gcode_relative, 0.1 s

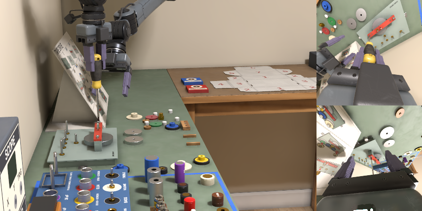R 303 202 127, 16 52 -84, -95 30 1, 90. L 338 309 232, 0 -1 -100, 73 69 0, 32. Base. Camera 267 1793 526, -7 -96 -27, -100 8 -2

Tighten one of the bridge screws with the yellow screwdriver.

T2 G91 G1 X0.0 Y0.0 Z0.0 A-0.1 B0.0 C12.8 S0.4
